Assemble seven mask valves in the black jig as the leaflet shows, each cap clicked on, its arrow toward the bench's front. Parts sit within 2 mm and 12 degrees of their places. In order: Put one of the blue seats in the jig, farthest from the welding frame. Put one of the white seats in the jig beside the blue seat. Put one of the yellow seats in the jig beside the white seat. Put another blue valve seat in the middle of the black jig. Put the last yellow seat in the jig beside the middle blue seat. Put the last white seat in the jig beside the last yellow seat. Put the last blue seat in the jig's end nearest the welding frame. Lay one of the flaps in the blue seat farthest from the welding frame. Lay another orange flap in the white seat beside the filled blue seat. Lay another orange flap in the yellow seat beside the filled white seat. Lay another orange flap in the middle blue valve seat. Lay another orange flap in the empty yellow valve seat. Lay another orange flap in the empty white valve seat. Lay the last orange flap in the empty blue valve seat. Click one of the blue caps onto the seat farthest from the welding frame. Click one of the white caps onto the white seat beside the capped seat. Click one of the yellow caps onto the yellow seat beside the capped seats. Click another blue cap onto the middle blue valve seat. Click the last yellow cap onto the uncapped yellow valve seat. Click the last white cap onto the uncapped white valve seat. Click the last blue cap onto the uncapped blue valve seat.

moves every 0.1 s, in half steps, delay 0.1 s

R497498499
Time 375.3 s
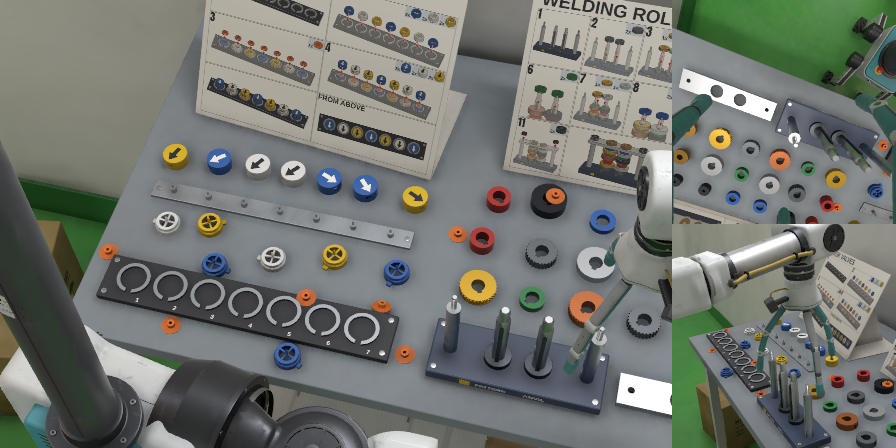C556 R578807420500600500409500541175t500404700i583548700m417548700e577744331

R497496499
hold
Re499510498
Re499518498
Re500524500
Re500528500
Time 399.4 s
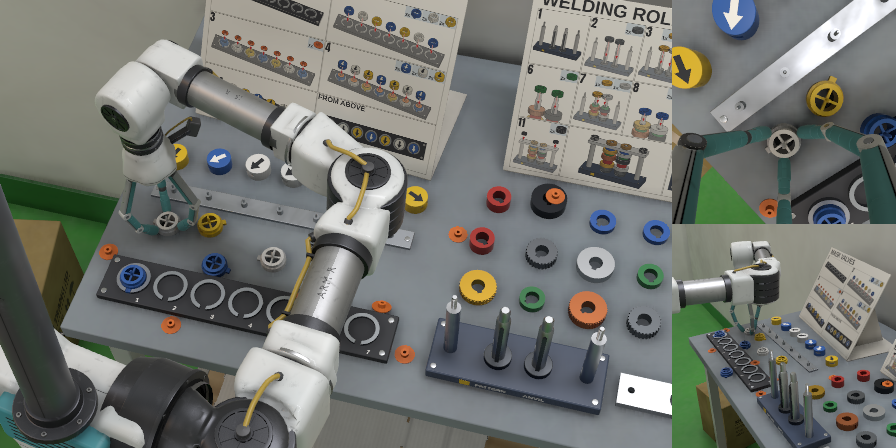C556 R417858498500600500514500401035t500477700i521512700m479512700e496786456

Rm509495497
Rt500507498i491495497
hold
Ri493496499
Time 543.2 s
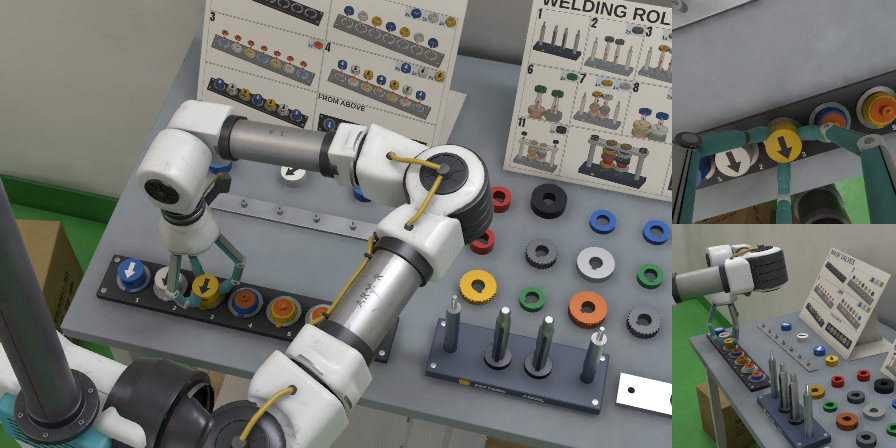C556 R436852464500600500545500411033t500477698i519511699m480511699e520768443

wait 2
R497502499t500525492i466480484m535480484
R497504499t500540483i449471470m551470470
R497510499t500542481i446469467m554469467
R497514499
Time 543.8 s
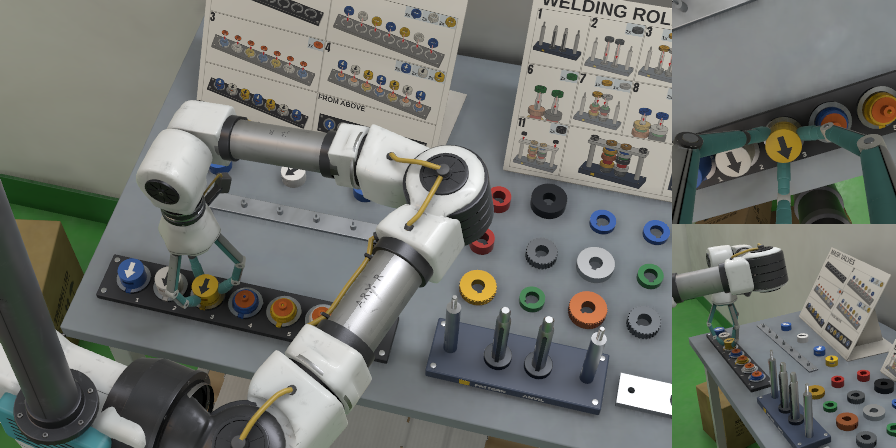C556 R436853464500600500545500411032t500477698i519511699m480511699e520768443

R497520499t500541482
R497524499t500540483
R499528498t500541481m553469468
R499528498
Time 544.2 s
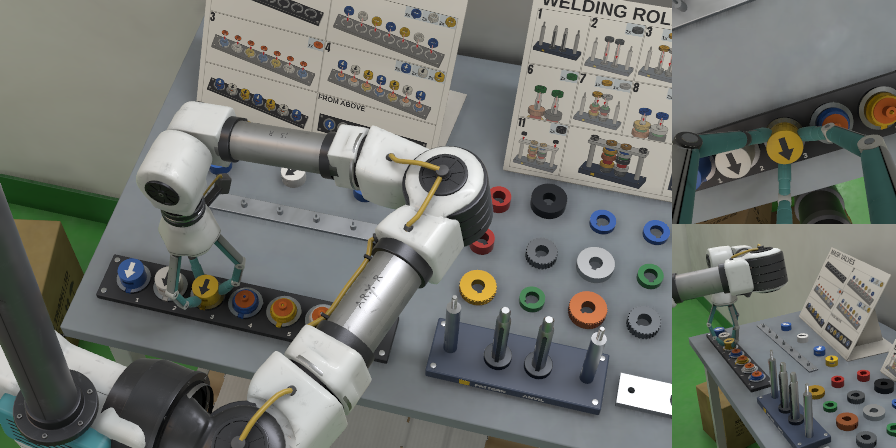C556 R435853464500600500545500411031t500479697i519512699m481512698e520769443

R499528498
hold
hold
R497518499
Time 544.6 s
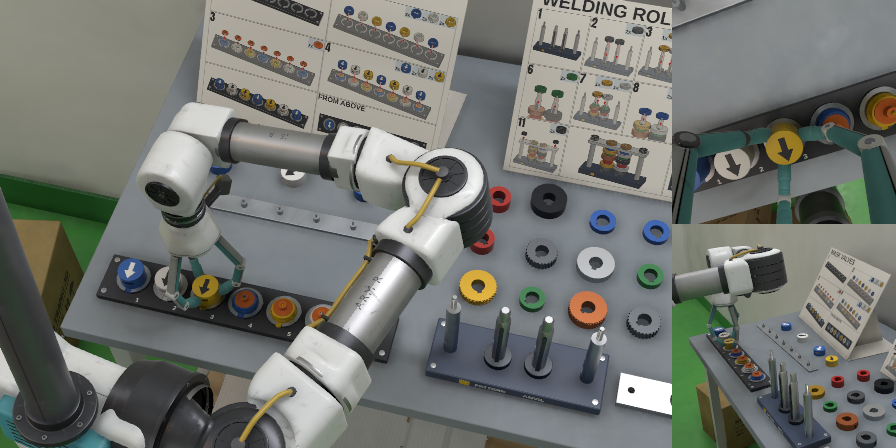C556 R435854464500600500545500411031t500479696i519512698m481512698e520769443

R497510499
R497504499
R497500499t500532488i458475479m541476480
Rt500511497i485491495m515491495
Rt500499500i500500501m500500501
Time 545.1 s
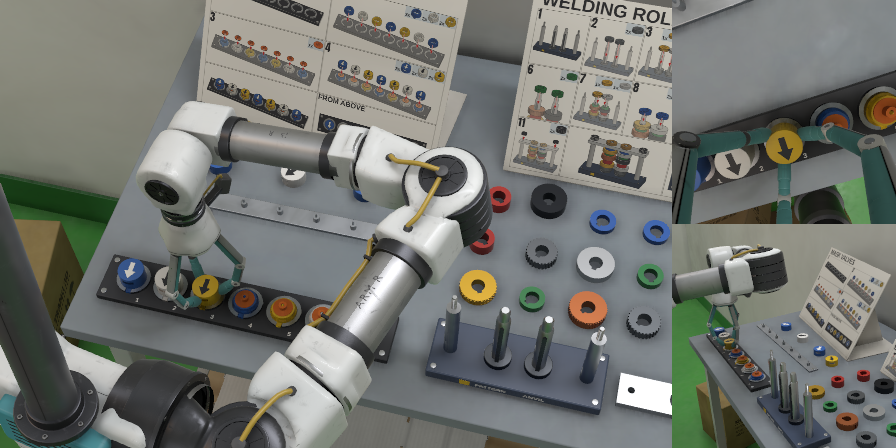C556 R435853464500600499545499411031t500478696i519512699m481512698e520769443

Rt500499500i501500500m499500500
Rt500499500i501501500m499501500
Rt500499500i501501500m499501500
Rt500495500i505503500m495503500
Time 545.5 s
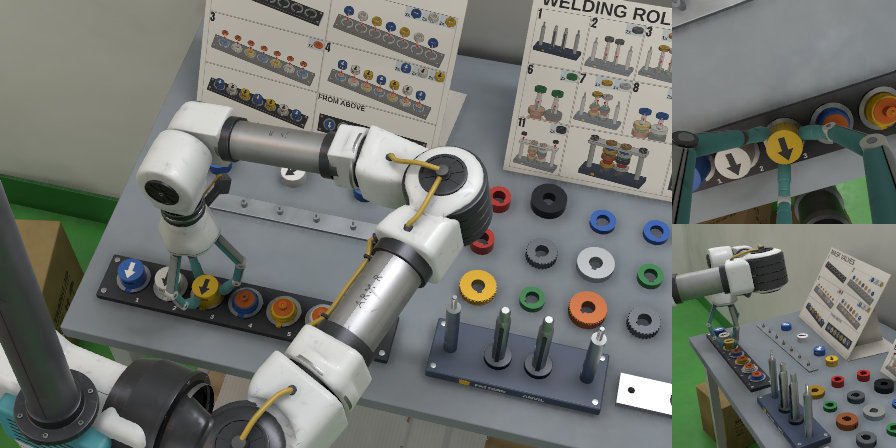C556 R435854464500600500545499411037t500476697i521513699m478513699e520769443

R499498498t500491501i507504500m494503500
Rt500493502i506502500
Rt500497502m498501501
R497494499
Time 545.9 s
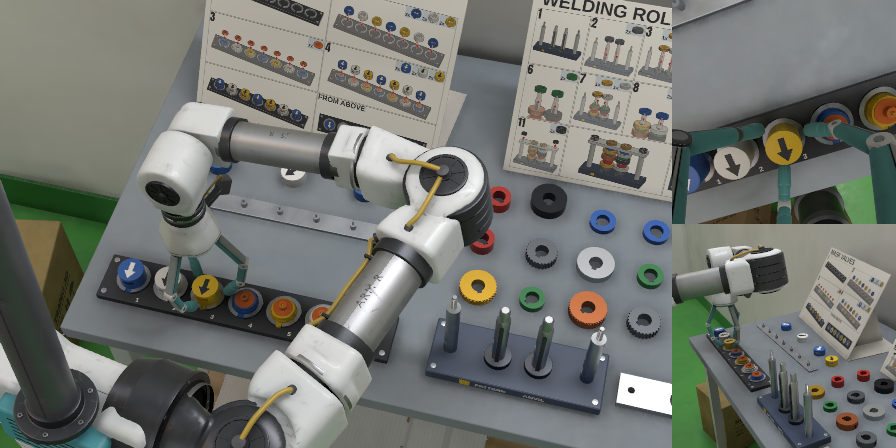C556 R436854464500600500545500411051t500468698i528517699m473516699e520769443

R497478499e504482494
R496460501
R496454512500502500500
R497460529500506500500t500502501i498500501m501499500
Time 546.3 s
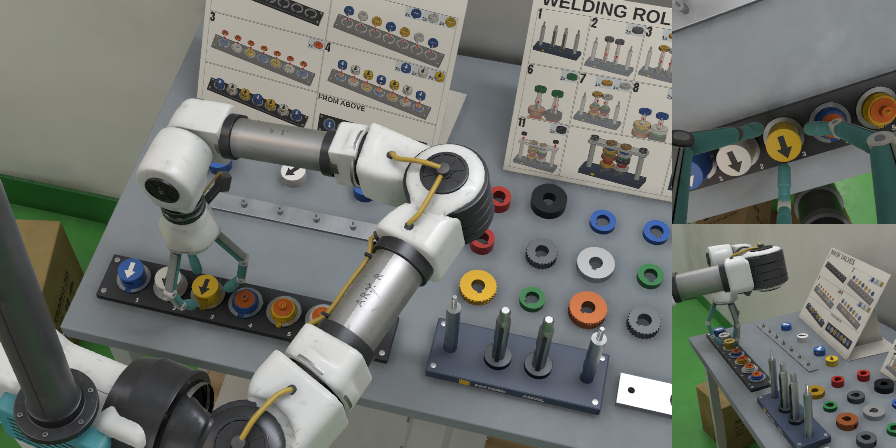C556 R436852464500600500545500411052t500468699i528516699m472517700e520767442

R499476574500518500500t500505499i493496499m507495498
R499488617500528500500t500501500i499499500m501499500
R499496653500536500500
R499498670502540499500
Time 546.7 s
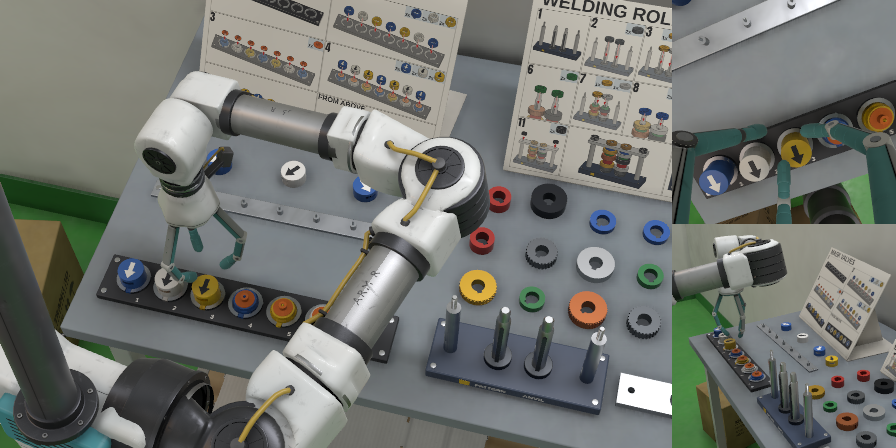C556 R436846474500600500538500407043t500471699i524514699m476514699e518765444

R500498677502542499500i501501500
R500498679502542499500
R499498675504542499500
R499502664504540499500
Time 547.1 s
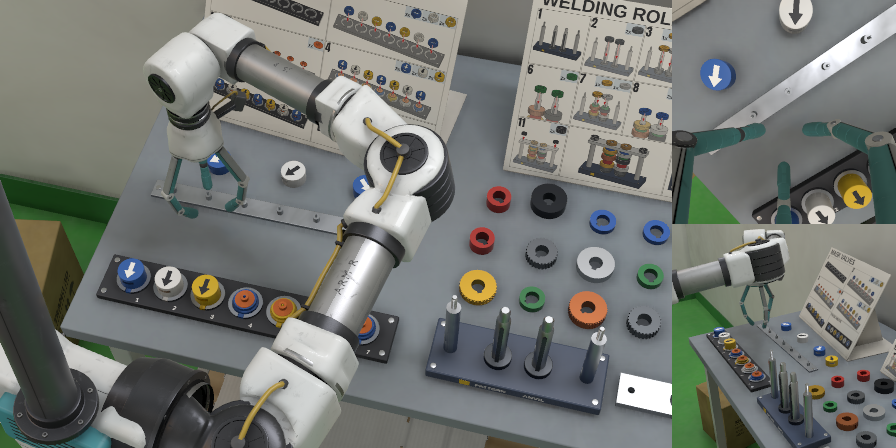C556 R436846502500600499515499401049t500469699i527515699m474515700e507767451

R498514626504532499500
R499526584504520500500
R500524543504510500500
hold
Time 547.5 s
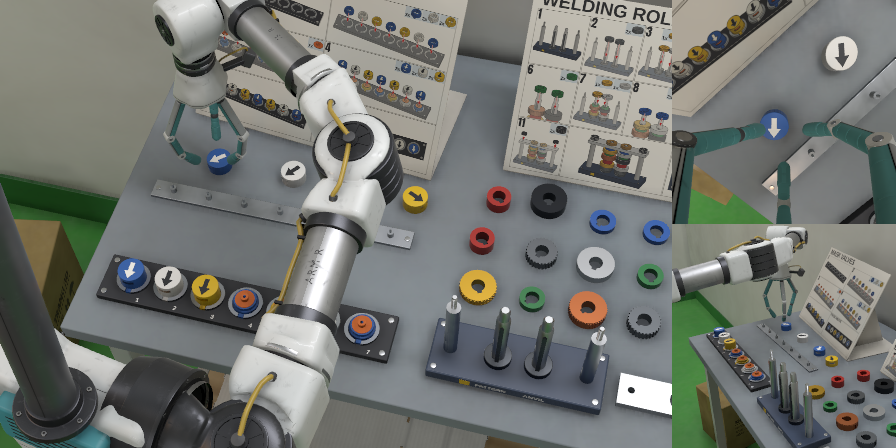C556 R436848525500600498496498400049t500469699i527515699m474515700e493771457

hold
R497500499
hold
hold
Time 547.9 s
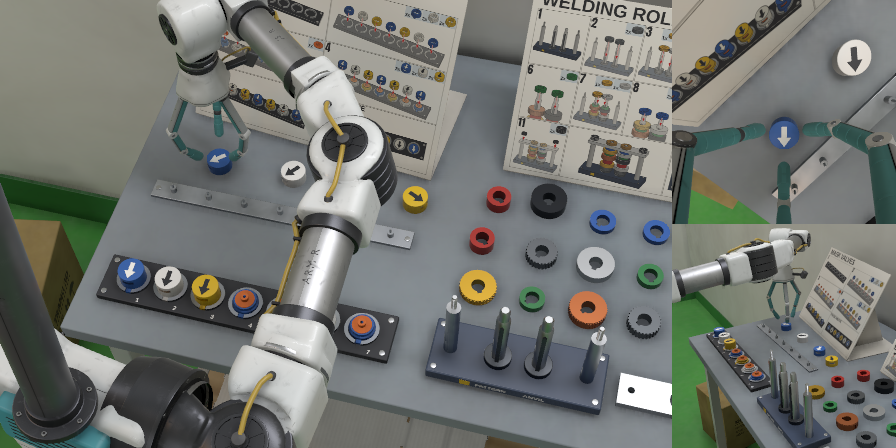C556 R436850528500600500495500400049t500469699i527515699m474515700e492772458

R497516499
R497532499
R497542499
R497536499t500502500i498499500m501499500
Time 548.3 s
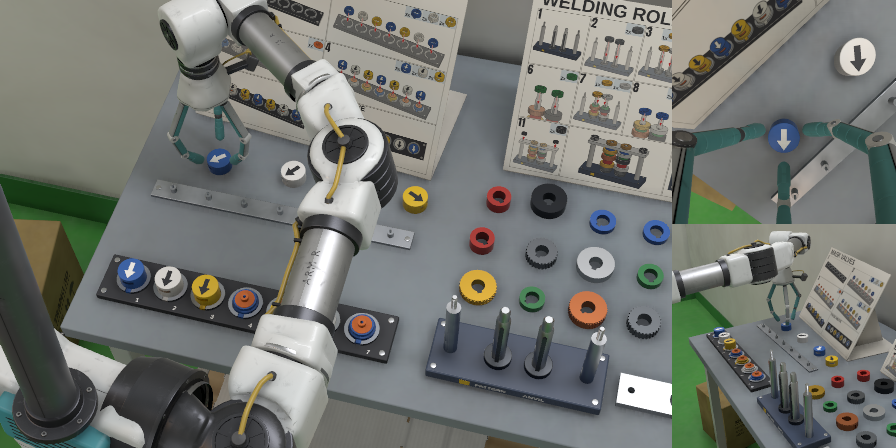C556 R436853528500600500495500400049t500469699i527515699m474515700e492773458

R497526499t500504499i495497499m506497499
R497516499t500501500i499499500m501499500
Rt500505499i494497498m507496498
Rt500499501i501501501m498501501
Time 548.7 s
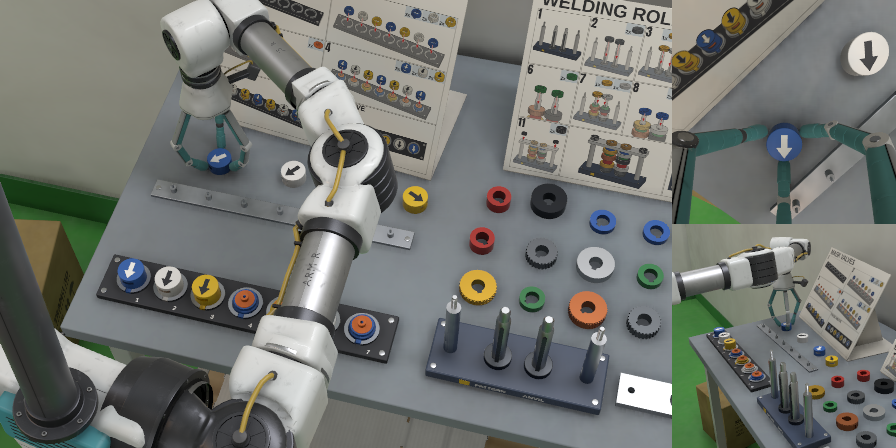C556 R436858528500600500495500400042t500472699i524513699m477513699e492776458

hold
Rt500502500i498499500m503499500
Rt500510497i488493496m513493496
Rt500502500i498499500m502499500
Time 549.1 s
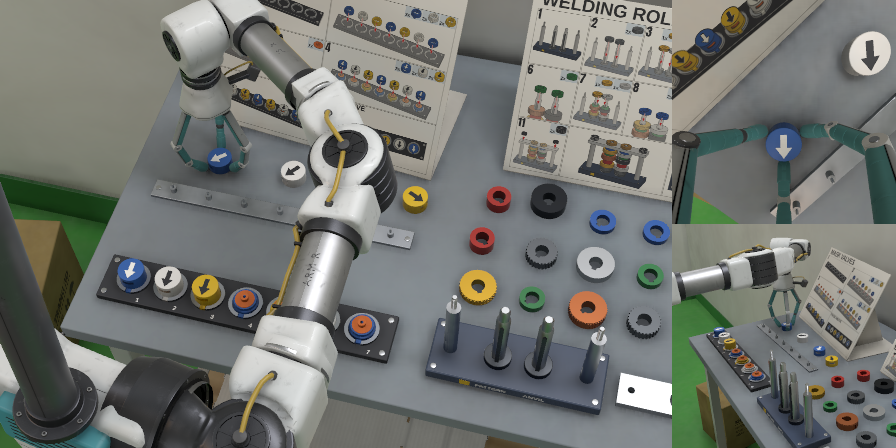C556 R436858528500600500495500400039t500474699i522513699m478513699e492776458

Rt500501500i498499500m502498500
Rt500508498i490494497m510494497
Rt500515496i481489494m519489494
Rt500516495i480488493m520488492
Rt500515496m519489493
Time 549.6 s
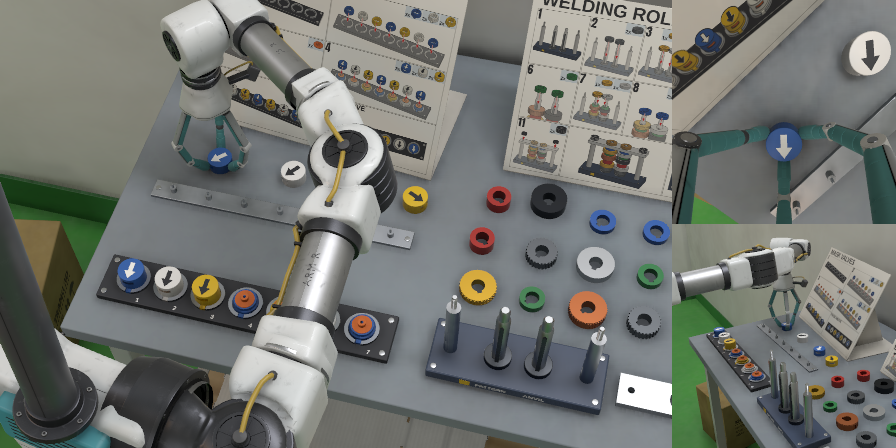C556 R436858528500600500495500400035t500475698i521512699m480511699e492776458

hold
hold
R497486499
R499472496
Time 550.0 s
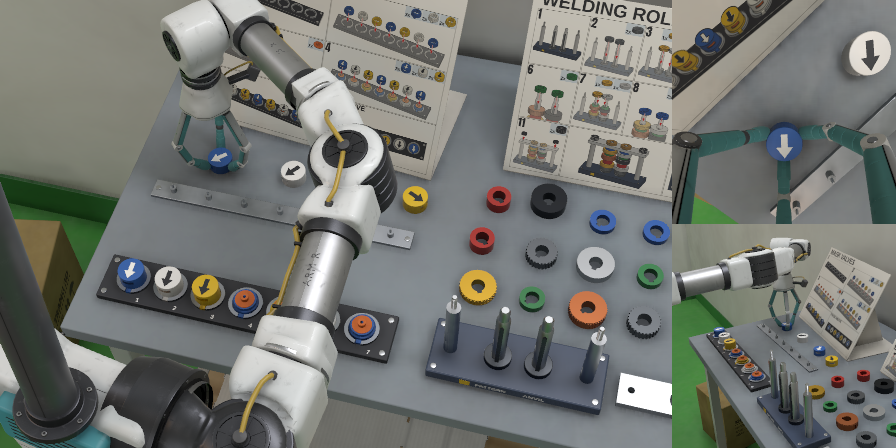C556 R436858528500600500495500400034t500476698i521512699m481511699e492776458

R499450487499496498500
R503434471499492498500
R510432434499478498500
R519442396500466500500
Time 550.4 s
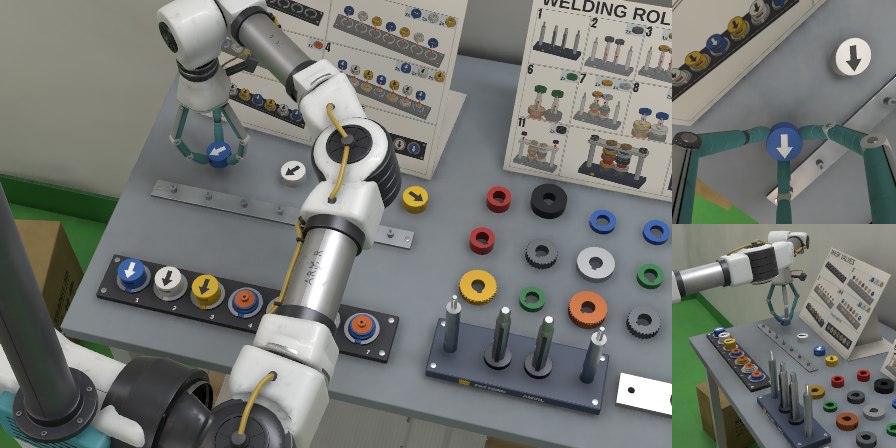C556 R437850525500600500498500400034t500476698i521512699m481511699e493773457

R526462365500454500500e606464447
R530480348498450501500
R529492342497446499500
R529498340497446499500
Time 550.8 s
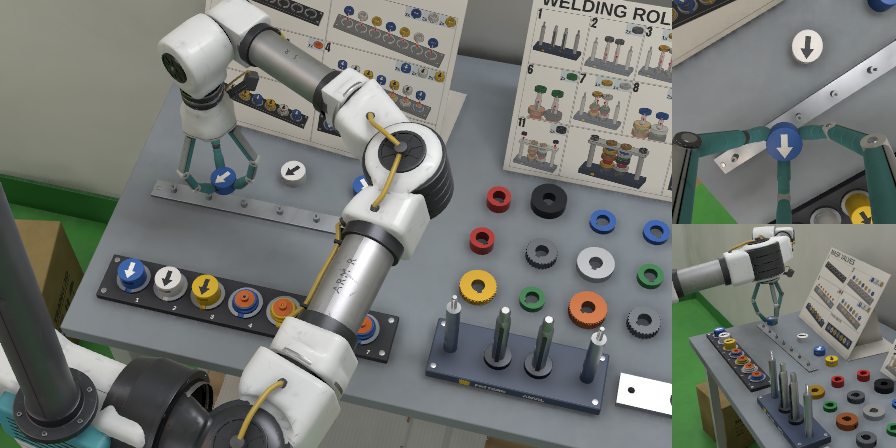C556 R441844504500600501522501402034t500476698i521512699m481511699e509766450

R529500340497446499500i480487493m519491493
R529500342496446500500
R528500344496448500500
R526500354496450500500
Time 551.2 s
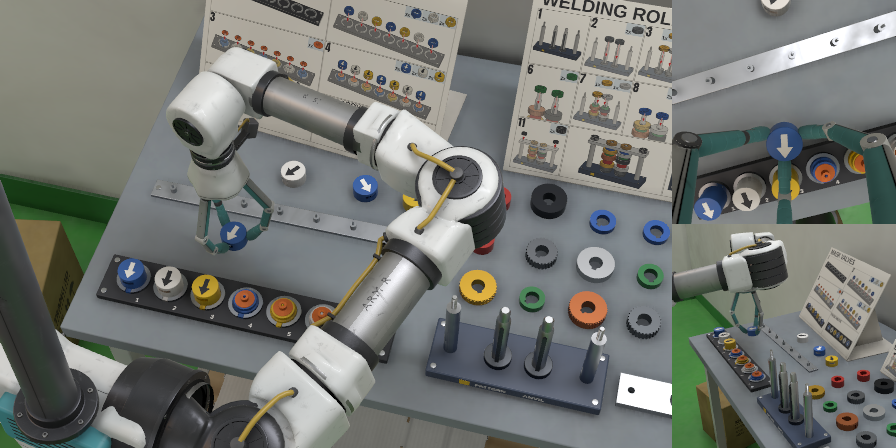C556 R446844478500600501550501414034t500476698i521512699m481512699e524765439

R518510387498462501500
R511518425498474501500
R504518462
R500512483497494499500m518489494
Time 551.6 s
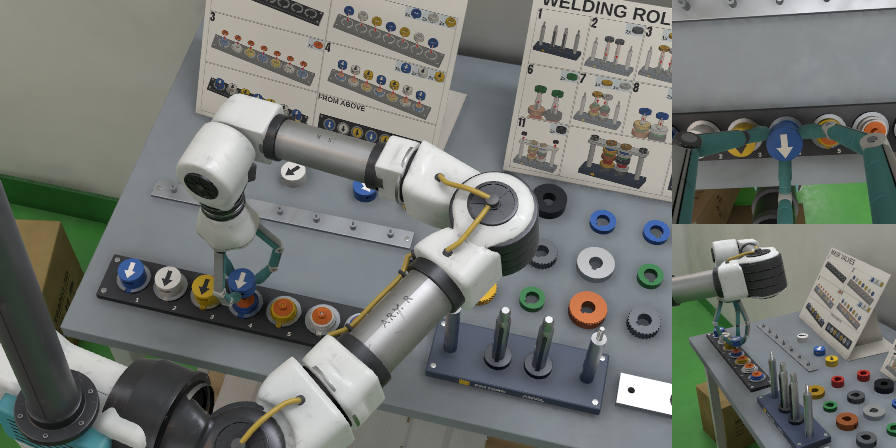C556 R450845462500600501566501425034t500476698i522512699m482512699e533766431

hold
hold
R497498499
hold
R494502500498504494500i479489493m517488494
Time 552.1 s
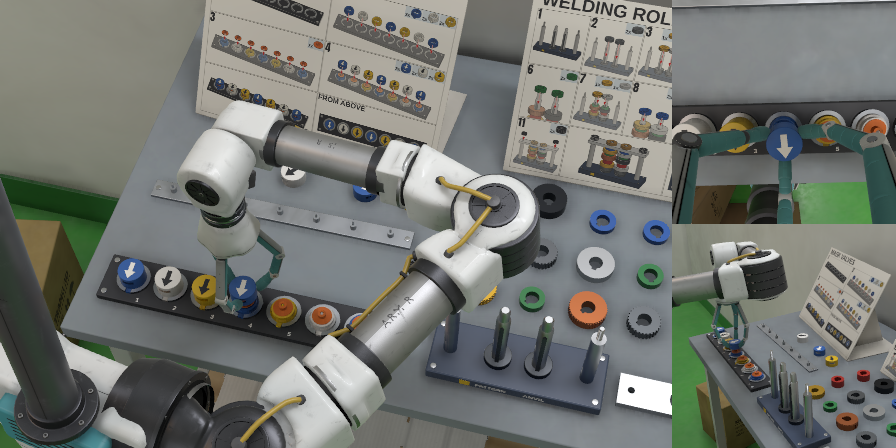C556 R450847459500600500568500427034t500476698i522511699m482512699e533767431

R488508503497510486500e467488530
R483516505495512476500e448478549
R483518505493510473500e434482556
R486516501494504474500
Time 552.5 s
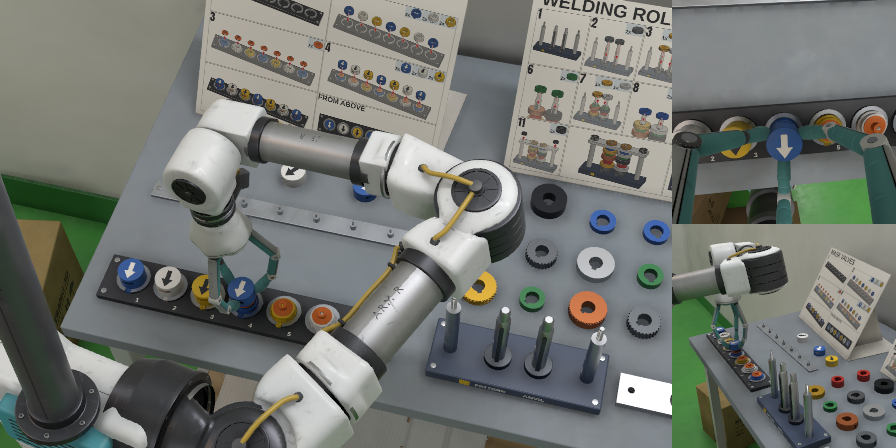C556 R449849460508600498565493424034t500476698i521512699m481511699e528765435

R492510501
R497506499
R503504497
R505502496501500502500i480487493m519490494
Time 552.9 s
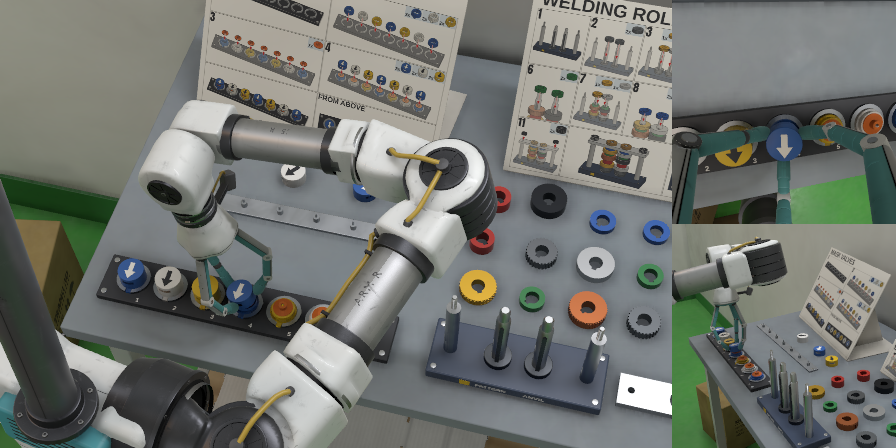C556 R449851460517598495563486423034t500476698i521513699m481511699e521764441

R506502498502500506500
R506500498504500511500
R506502498504500516500
R505502496506500519500
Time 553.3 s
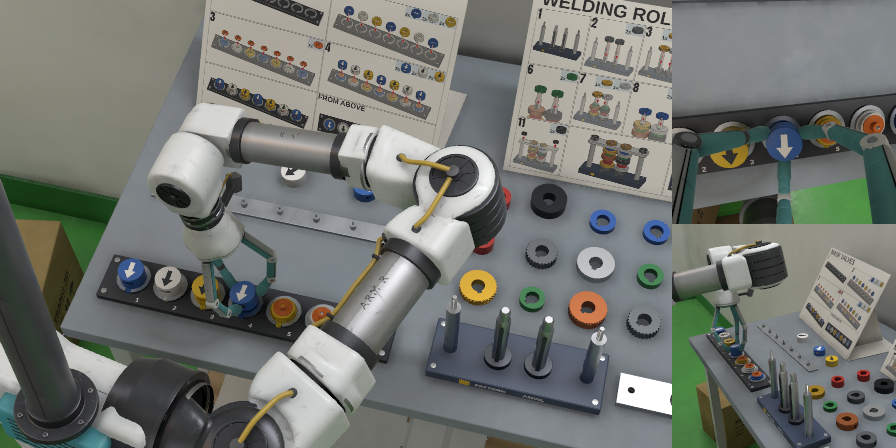C556 R450852460514599496563488423034t500476698i521512699m481511699e523765439

R505504496506500521500
R503504497506500519500
hold
hold
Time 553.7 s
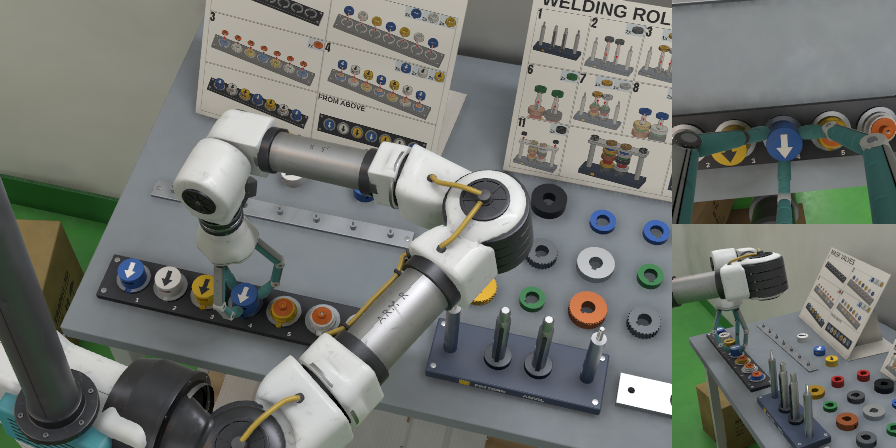C556 R450852459502600500564499423034t500476698i521512699m481511699e531768433

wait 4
R496500500
hold
hold
hold
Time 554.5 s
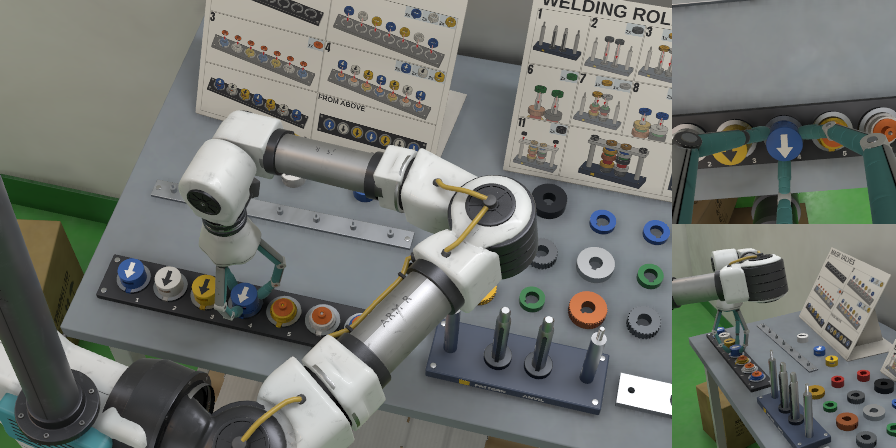C556 R450853460501600500564500423034t500476698i521512699m481511699e533769432

R497502499t501518495i473484490m524486491
R497504499t501532488i457475478m540476479
R497510499t501542482i447469468m551470469
R497516499t501542482i446468467
R497520499
